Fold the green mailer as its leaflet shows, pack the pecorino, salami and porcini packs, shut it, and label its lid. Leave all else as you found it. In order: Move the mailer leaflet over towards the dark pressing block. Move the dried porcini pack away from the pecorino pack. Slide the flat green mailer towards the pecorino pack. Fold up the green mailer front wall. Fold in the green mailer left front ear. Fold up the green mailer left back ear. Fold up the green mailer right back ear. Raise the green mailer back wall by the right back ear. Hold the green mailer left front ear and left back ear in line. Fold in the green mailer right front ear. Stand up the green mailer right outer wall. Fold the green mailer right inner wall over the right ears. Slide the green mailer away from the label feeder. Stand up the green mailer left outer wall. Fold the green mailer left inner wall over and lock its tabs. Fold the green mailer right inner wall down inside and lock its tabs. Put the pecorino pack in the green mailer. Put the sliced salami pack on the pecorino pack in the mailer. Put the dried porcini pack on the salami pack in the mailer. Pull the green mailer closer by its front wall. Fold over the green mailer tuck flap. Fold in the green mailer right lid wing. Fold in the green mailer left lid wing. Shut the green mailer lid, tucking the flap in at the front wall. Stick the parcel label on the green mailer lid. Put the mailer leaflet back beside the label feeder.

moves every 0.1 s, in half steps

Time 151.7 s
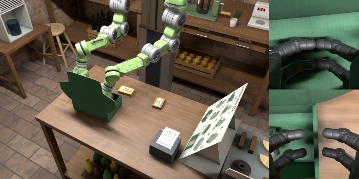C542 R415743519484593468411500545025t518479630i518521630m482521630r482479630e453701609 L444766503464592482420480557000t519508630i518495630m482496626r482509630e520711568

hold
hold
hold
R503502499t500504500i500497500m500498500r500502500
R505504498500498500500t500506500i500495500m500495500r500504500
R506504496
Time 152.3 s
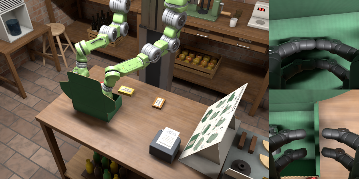C542 R416743519485594469410500544020t518482630i518519630m482519630r482480630e453701608 L444766503464592482420480557000t519508630i518495630m482496626r482509630e520711568

R505504498i500495500m500495500r500505500
R505504498t500502500i500495500m500495500r500504500
R505504498t500502500i500495500m500495500r500504500
R503504499t500503500i500495500m500495500r500505500
R503506499t500503500i500495500m500495500
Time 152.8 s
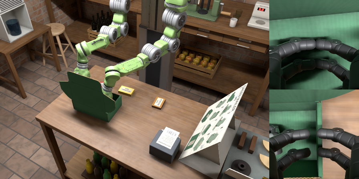C542 R417744518485594469410500544009t518487630i518512630m482512630r482487630e453701608 L444766503464592482420480557000t519508630i518495630m482496626r482509630e520711568

R503510499t500503500i500495500m500495500r500504500
R503514499t500504500i500495500m500495500r500505500
R503518499t500504500i500495500m500495500
R500522500t500504500r500505500
R502530501t500504500r500504500
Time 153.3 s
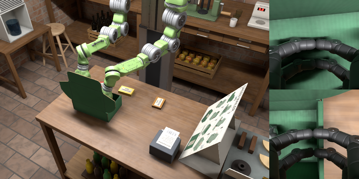C542 R417747518485594469410500544000t518492631i518505631m482505629r482492631e453703608 L444766503464592482420480557000t519508630i518495630m482496626r482509630e520711568

R502534501t500500499m500501501r500501499
R502538501t500502498i500495497m500498501r500504497
R504542501i500495497 Lr500497499
R504540501m500499504r500505498
hold
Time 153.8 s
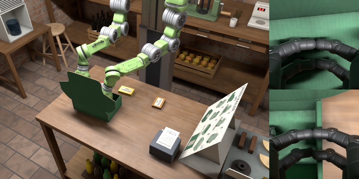C542 R416748518484594469410499544000t518492630i518505631m482503624r482491631e453703608 L444766503464592482421480557000t519508630i518495630m482496626r482509630e520711568

Lm500499502
hold
R506534500 L503520503502498501500
R504514500t500502499i500497498 L502506507504490501500
R503492499 L502488507504482501500
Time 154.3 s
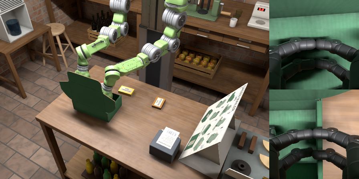C542 R417748518485594470410499544000t518492630i518505631m482504626r482491631e453703607 L444765503465592482418480553000t519508630i518495630m482495627r482508630e520711568

R497474501492500503500t500501499 L505458504501486503500
R493458506484500507500 L509424499497494501500
R491452512479500509500 L518410498495496496500
R491458513479500509500 L526412495495496492500
R492478510487500506500 L539426487488494487500m500501500
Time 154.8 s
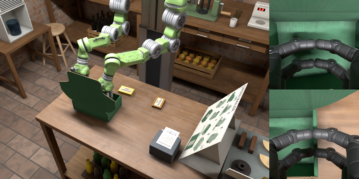C542 R414738519479588457410500544000t518492630i518504630m482505630r482492631e455704614 L448746502470592476414484549000t519508630i518495630m482494628r482508630e521704570

R497494503495500502500e500502504 L549438478482492486500r500497499e510492508
L556456477476490489500
L555470478474490490500
Ri500498498 L538484489481494493500
Lm500502500
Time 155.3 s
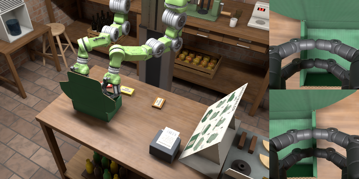C542 R414738519479588457410500544000t518492630i518504630m482505630r482492631e455704615 L460737497479588458410500544000t519508630i518495630m482494629r482507630e526705574

hold
Rr500503498
hold
hold
hold
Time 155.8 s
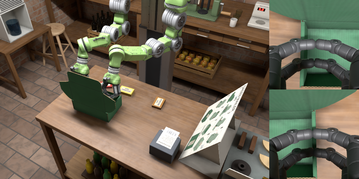C542 R414738519479588457410500544000t518492630i518505630m482505630r482492631e455704615 L460737497480588458410500544000t519508630i518495630m482494629r482507630e526705574

R503498503 L502500501
hold
hold
L501500503
Re497522492 Le495526496
hold
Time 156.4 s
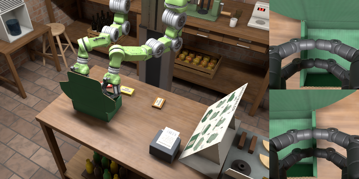C542 R414738519479588457410500544000t518492630i518505630m482505630r482492631e455706615 L460738496480588458410500544000t519508630i518495630m482494629r482507630e526706574

hold
Rm500499499 Lt500501502i500500502m500499502r500500502
Lt500514512i500485513m500484513r500513512
Lt500536518i500459519m500458520r500541519
Lt500556515i500442515m500438515r500561515
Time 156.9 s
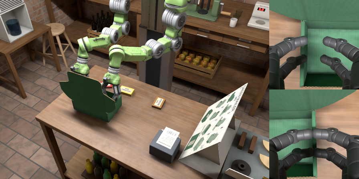C542 R414738519479588457410500544000t518492630i518505630m482505629r482492631e455707614 L460738497480588458410500544042t519530645i518472646m482470646r482529646e525707574

Lt500549506i500445505m500444505r500556505
hold
Lt500514497i500483496m500486496
Lt500507498i500494498m500497498
Lr500501499
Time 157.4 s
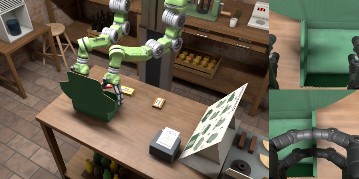C542 R414738519479588457410500544000t518492630i518505630m482505629r482492631e455707614 L460738497480588458410500544126t519573647i518427647m482426647r482575647e525707574

Ri500498499
Rr500502498 Lr500499500
Rt500498502i500500502m500501502r500500501 Lt500499500
Rt500485512i500515513m500514512r500486512 Lm500501500
Rt500464519i500542520m500542521r500460519
Rt500445515i500561515m500559516r500443515
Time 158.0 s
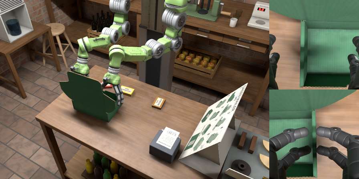C542 R414738519479588457410500544024t518478642i518518642m482518641r482480642e455707614 L460738497480588458410500544126t519574646i518426646m482426646r482574647e525707574

Rt500451506i500557505m500555506r500447505
Ri500536496m500534497
Rt500485497i500515496m500516496r500484496
Rt500494498i500504498r500495498
Rr500498499
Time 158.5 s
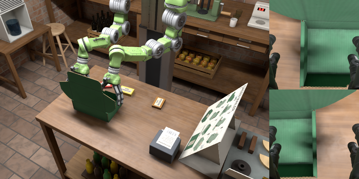C542 R414738519479588457410500544126t518427647i518574647m482573647r482427647e455707614 L460738497480588458410500544126t519574646i518426646m482427646r482574647e525707574

R501496503m500501500 L502496501
R501486503e500488500 L502486501e497498497
R501474503e499478497 L502474501e497488497
R502466501e499474497 L501468503e497478497
R502470501e499476497 L501470503e499476497
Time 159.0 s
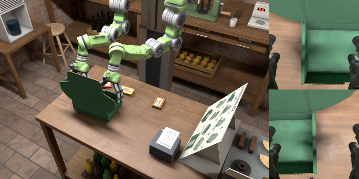C542 R414734519479588456410500544126t518426647i518574647m482574647r482426647e455703614 L460733496480588458410500544126t519574646i518426646m482427646r482574647e525704573

R501476503e499478497 L501474503e498478499
R501480503e499480497 L502478501e498480499
R501480503e501480498 L502482501e500482500
R501478503e499480497 L502480501e500480500
R502478501e499480497 L501478503e500480500
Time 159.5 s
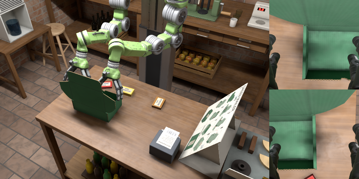C542 R414728519479588457410500544126t518426647i518574647m482574647r482426647e455698614 L460728496480588458410500544126t519574646i518426646m482427646r482574647e525699573

R502478501e499480497 L501476503e498480499
R501480503e499480497 L501478503e498482499
R501482503e500482500 L502482501e500482500
R501482503e498482499 L502482501e500482500
R502478501e499480497 L502480501e498482499
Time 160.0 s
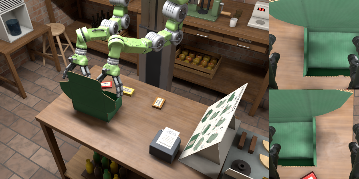C542 R414723519479588457410500544126t518426647i518574647m482574647r482426647e455693614 L460722496480588458410500544126t519574646i518426646m482427646r482574647e525693573

R502476501e499480497 L501476503e498480499
R501480503e499482497 L501480503e500480500
R501480503e498482499 L501480503e500482500
R501482503e499482497 L502482501e500484500
R502480501e499482497 L502480501e499482497
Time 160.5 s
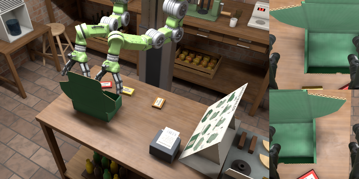C542 R414718519479588457410500544126t518426647i518574647m482574647r482426647e455688614 L460717496480588458410500544126t519574646i518426646m482427646r482574647e525688573

R502482501e499482497 L502482501e500482500
R501480503e498480499 L501480503e500482500
R501480503e498480499 L501480503e500482500
R501478503e499480497 L501478503e498480499
R501478503e499480497 L501478503e499480497
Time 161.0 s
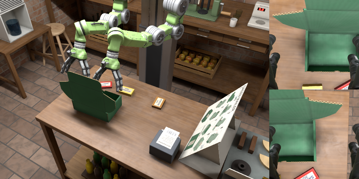C542 R414713519479588457410500544126t518426647i518574647m482574647r482426647e455682614 L460712496480588458410500544126t519574646i518426646m482427646r482574647e525683573

R501478503e499480497 L502478501e498480499
R502480501e499482497 L502480501e500482500
R502482501e499484497 L502482501e500484500
R501482503e499484497 L501484503e500484500
R501482503e498482499 L501482503e500484500
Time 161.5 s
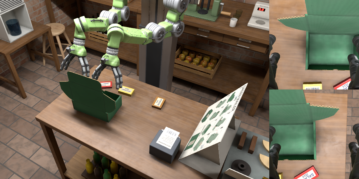C542 R414708519479588457410500544126t518426647i518574647m482574647r482426647e455678614 L460708496480588458410500544126t519574646i518426646m482427646r482574647e525678573

R501482503e501482498 L501480503e498484499
R501482503e499484497 L501482503e499484497
R502482501e499484497 L502484501e500484500
R502482501e499482497 L502482501e500484500
R501482503e501484498 L504482501e500484500
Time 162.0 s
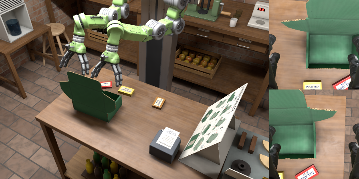C542 R414703519479588457410500544126t518426647i518574647m482574647r482426647e455673614 L460703496480588458410500544126t519574646i518426646m482427646r482574647e525674573

R501484503e499486497 L503482503e498484499
R501484503e499486497 L501484503e498486499
R501484503e499486497 L501486503e498486499
R502484501e499486497 L501486503e498486499
Re500488500 L502490501e498488499
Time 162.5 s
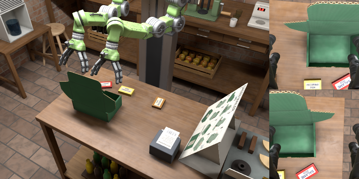C542 R414699519479588457410500544126t518426647i518574647m482574647r482426647e455669614 L460699497480588458410500544126t519574646i518426646m482427646r482574647e525670574

Re500490500 Le500492500
hold
R501498503e500498500 L501498503e498498499
Re499502497 Le499500497
hold
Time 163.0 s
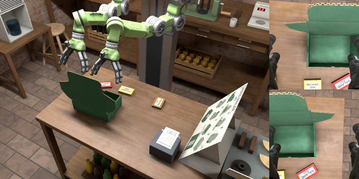C542 R414699519479588457410500544126t518426647i518574647m482574647r482426647e455668615 L460699496480588458410500544126t519574646i518426646m482427646r482574647e525669574

hold
R496480509504476517500 L508506512498534484500t500497500i500503500m500504500r500497500
R490464515509452531500 L517518524493568467500t500491500i500509500m500509500r500491500
R484460524511444538500 L521522529491584462500t500488500i500512500m500512500r500489500
R480464529511444538500 L520524531493586463500t500489500i500512500m500512500r500490499
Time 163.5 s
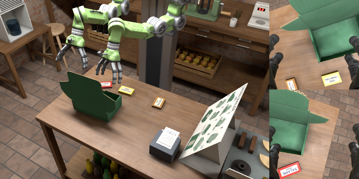C542 R411694522475586455403481517126t518426647i518574647m482574647r482426647e455669616 L462702500480591462436517575115t519566647i518434647m482435647r482566647e527671575

R477470532513444539500 L521524529495586464500t500492500i500511500m500512500r500490499
R473474530515444540500 L519524529495586464500t500494500i500511500m500512500r500489500
R473476530516444543500 L519524529494586466500t500495500i500512500m500512500r500488500
R473478532518446543500 L519524529495588468500t500495500i500511500m500511500r500488500
R472478534518446543500 L519524529498590471500t500494500i500505500m500505500r500495500
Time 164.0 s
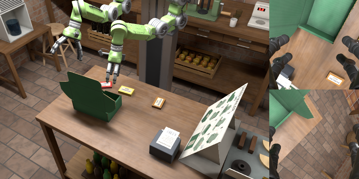C542 R404687530468581451422448465126t518426647i518574647m482574647r482426647e455672622 L467709508484595472517531594088t519555647i518451647m482452647r482550647e529674577

R474478535518448541500 L522524528497588473500t500492500i500505500m500504500r500495500
R474478535520448542500 L522524528497590473500t500491500r500497500
R473480532521448545500 L519524529499590476500t500499500i500508500m500508500r500492500
R472482534523450545500 L517524528500590478500t500489500i500523497m500523497r500476497
R472482534524450544500 L520524527499590480500t500499500i500500499m500499500r500499500
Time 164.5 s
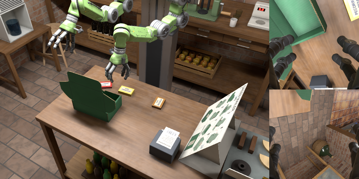C542 R396681538461576448473436428126t518426647i518574647m482574647r482426647e454676626 L472716516487598482586520547069t519546647i518461647m482462646r482539646e532678579

R472482534524450544500 L520524527501592481500t500498500i500495500m500494500r500505500
R472480534523452545500 L520524527500592483500i500488501
R474482535525454546500 L520524527501592485500
R472482534527454547500 L520526527501592485500
R472482534528454545500 L520526527502592488500
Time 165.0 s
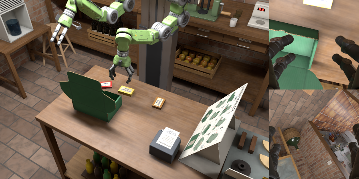C542 R388676547454570445533456416126t518426647i518574647m482574647r482426647e453680630 L477723523491599492594505465071t519544647i518457646m482457646r482544646e534683581

R472484534530454546500 L517526528504592491500
R471484536529456548500 L518526526505594493500
R472484534529458548500 L518526526505594493500
R474484535531458548500 L520528527506594496500
R474484533530460544500 L520528527507592498500
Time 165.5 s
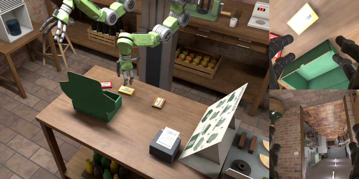C542 R379672556448563443574501433126t518426647i518574647m482574647r482426647e452683634 L482730530495600502535503406071t519544647i518457646m482456646r482544646e536688583

R485490522520476527500 L519528524506592500500
R495494509508492512500 L517528524506590502500
R502498501 L517530524506574502500
L517530524506554502500
L515532521504528501500
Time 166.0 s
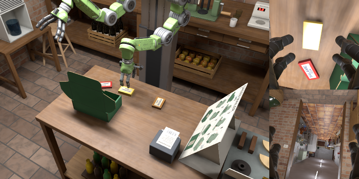C542 R377671558446562443580517442126t518426647i518574647m482574647r482426647e451684634 L486738536498599510465509407071t519544647i518457646m482456646r482544646e539693585

L512534518502510501500
L506522511
hold
L502498501
hold
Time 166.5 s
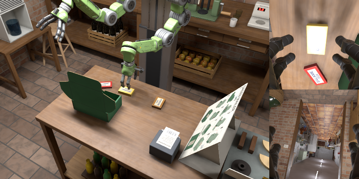C542 R377671558446562443580516442126t518426647i518574647m482574647r482426647e451684634 L487743539498599511460509409071t519544647i518457646m482456646r482544646e540696587

L499504502497500501500
L488534508493500508500
L477564515488498515500
L480574514491498512500
L488564508495500507500
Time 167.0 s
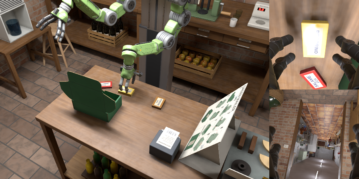C542 R377671558446562443580516442126t518426647i518574647m482574647r482426647e451684634 L483754541492600505461501408071t519544647i518457646m482456646r482544646e543703591

L495552502
L499540502
L501522503
hold
L502500501
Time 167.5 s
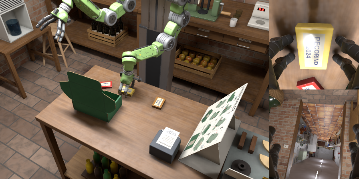C542 R377671558446562443580516442126t518426647i518574647m482574647r482426647e451684634 L482763541491599504460500408071t519544647i518457646m482456646r482544646e544706592

hold
Lt500498500i500503500m500503500r500497500
L502498501t500495500i500505500m500505500r500495500
Lr500495500
Lt500495500i500505500m500505500r500495500
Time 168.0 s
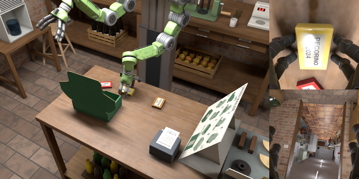C542 R377671558446562443580516442126t518426647i518574647m482574647r482426647e451684634 L482763541491599504460500408063t519540647i518461646m482460646r482540646e544706592

Lt500495500i500505500m500505500r500495500
Lt500495500i500505500m500505500r500495500
Lt500495500i500505500m500505500r500495500
Lt500495500i500505500m500505500r500495500
Lt500498500i500505500m500505500r500495500
Lt500497500i500503500m500503500r500497500
Lt500493498i500509498m500509498r500491498
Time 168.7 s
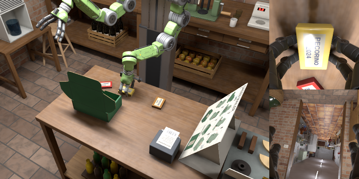C542 R377671558446562443580516442126t518426647i518574647m482574647r482426647e451684634 L482763541491599504460500408052t519534647i518466647m482466647r482534647e544706592

Lt500489497i500515497m500515497r500485497
L502498501t500488497i500516496m500516496r500484496
L502486501m500515497r500485497
L502470501498496499500t500490498
L498434499498472499500
L493402497498446499500
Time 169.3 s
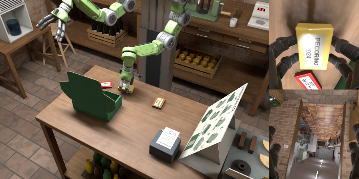C542 R377671558446562443580516442126t518426647i518574647m482574647r482426647e451684634 L482753540491600502473499404049t519532646i518467646m482467646r482532646e544704592

L477390487496434500500
L461398474496430500500
L441418458497430501500
L425438445497432503500
L414458439496432505500
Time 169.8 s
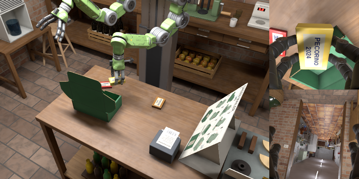C542 R377671558446562443580516442126t518426647i518574647m482574647r482426647e451684634 L468732530491599492536496407049t519532646i518467646m482467646r482532646e532692583

L411474436495430507500
L410490438495432509500
R503498503 L412504438494432510500
L424532447495432513500
L441554458495436513500
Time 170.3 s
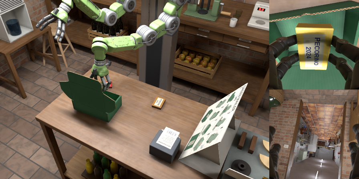C542 R377671558446562443580516442126t518426647i518574647m482574647r482426647e451684634 L445735513492598484584498446049t519532646i518467646m482467646r482532646e513682570

L468544477495460509500
L492516493496486505500
hold
hold
hold
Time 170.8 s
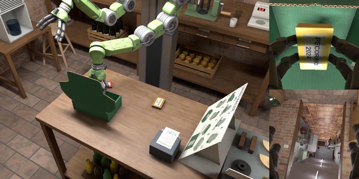C542 R377671558446562443580516442126t518426647i518574647m482574647r482426647e451684634 L442738511491598481590500457049t519532646i518467646m482467646r482532646e510682569

hold
L498542493505500498500
L496584488510500497500
L497594490510500495500
L500578494508500497500
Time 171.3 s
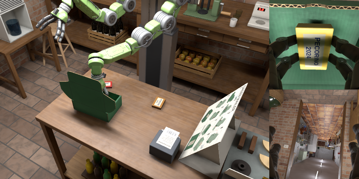C542 R377671558446562443580516442126t518426647i518574647m482574647r482426647e451684634 L441754509494599488590500457049t519532646i518467646m482467646r482532646e506682565

L501558498507502498500
L504544501504502500500
L503522503
hold
hold
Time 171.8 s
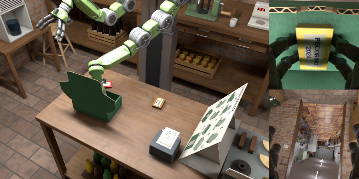C542 R377671558446562443580516442126t518426647i518574647m482574647r482426647e451684634 L441762509495599490590500456049t519532646i518467646m482467646r482532646e504681562

hold
R539530498502510484500t500503500i500497500m500497500r500503500 L504500501t500492499i500511498m500511498r500489498
R576562497506520468500t500509500i500491500m500491500r500508500 L504494501t500497500i500504500m500504500r500496500
R593576497510526463500t500512500i500488500m500488500r500512500e530510499 L504468501t500501500i500499500m500499500r500501500
R593576497512528464500t500511500i500489500m500489500r500511500 L502438501t500501500i500499500m500499500r500501500e504494501
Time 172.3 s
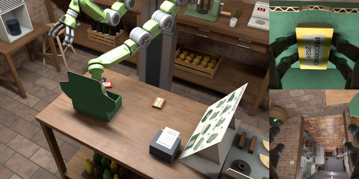C542 R392684558453575454573503431112t518436647i518564647m482564647r482436647e456685635 L441758509495599490590500456052t519534647i518466647m482466647r482534647e504681562

R593576497512530464500t500508500i500490500m500490500r500511500e521506495 L502420501500500500500t500502500i500498500m500498500r500502500e502498501
R591576497512532464500t500506500i500489500m500489500r500511500 L506420500t500502500i500498500m500498500r500502500
R589578496513532466500t500505500i500489500m500489500r500511500 L525414490490500503500t500506500i500495500m500495500r500505500
R589578498515532467500t500505500i500490500m500490500r500511500e514502491 L548408480483502506500t500509500i500492500m500492500r500509500
R591578498516532470500t500507500i500491500m500491500r500504500 L566410474478502507500
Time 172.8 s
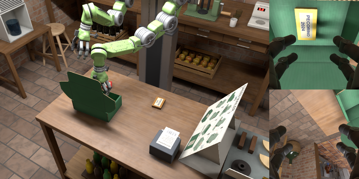C542 R415706558468592476548494413088t518445647i518549647m482549647r482452647e462686635 L448735506492598482589499455066t519541647i518460647m482460647r482540647e511683566

R589578496515534472500t500508500i500496500m500496500r500504500 L572414470478502507500i500495500m500495500
R588580495517534472500t500509500i500496500m500496500r500504500 L577422467479502505500
R585582496518536475500t501500500i500495500m500495500r500506500 L578422466477502504500
R582582497520536476500t500510499i500478497m500478497r500522497 L578424466476502506500
R582586497519534477500t500501500i500499500m500499500r500501500 L579424466476502506500
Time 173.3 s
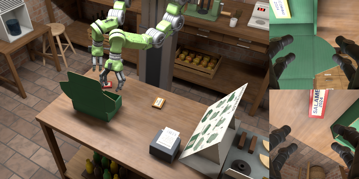C542 R437726558484599498520501402071t519453647i518540647m482540647r482460647e465683631 L465716498486592464589496454071t519544647i518456647m482457647r482544647e525687572

R576586497512524485500t500505500i500497500m500497500r500504500 L580426464476502506500
R566586500505514491500t500499500i500511501m500511501r500490501 L580426464476502506500
R540556502 L579426466477502504500
L579426466477500504500
L579428466476500506500
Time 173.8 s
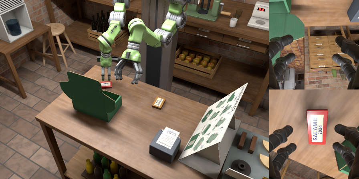C542 R450743557492599506508507401071t518456647i518543647m482543647r482457647e467686630 L489694487479580444588490454071t519544647i518456647m482456647r482544647e535689574

R499498502 L580428464476502506500
R499498502500500500500r500499500 L578428464476502506500
L580428464476500506500
L579430466476500506500
L574432469477502504500
